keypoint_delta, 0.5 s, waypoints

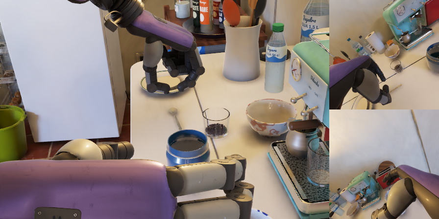R -12 323 419, 38 43 82, 91 0 -42, 132, tips 26 3 218, 41 161 219, 11 161 219, -17 71 116, -37 69 104. L -11 517 1007, 0 100 0, -98 0 -18, 5, tips 30 -58 195, 31 -103 197, 11 -76 129, -17 -70 115, -37 -68 104. Camera 1439, -4 50 87, 100 7 0

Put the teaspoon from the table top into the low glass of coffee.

R500500500496500502504500499t500500500i500500500m500500500r500500499l500500500 L500546498505500501496500499t500499500i500499501m499499501r500500501l501500500
